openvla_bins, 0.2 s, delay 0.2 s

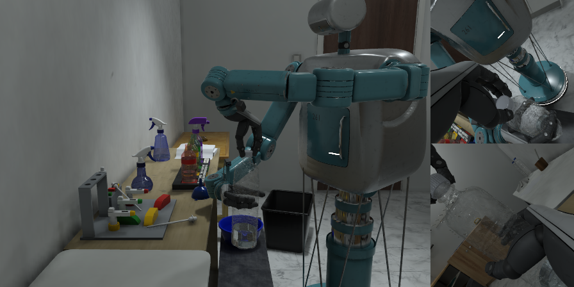R 114 154 1074, 86 4 -52, -51 20 -84, 46, tips 13 11 123, 20 76 125, 4 69 129. L 93 24 1060, 1 98 21, -73 16 -67, 20, tips 10 -29 124, 25 -61 125, 8 -68 126. Base. Camera 1225, -2 -98 -21

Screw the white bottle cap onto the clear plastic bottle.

128 128 128 128 128 128 189 129 116 129 129 141 128 128 141 125 128 128 128 128 128 128 9 129 128 129 128 128 128 128 128 128 128 128 128
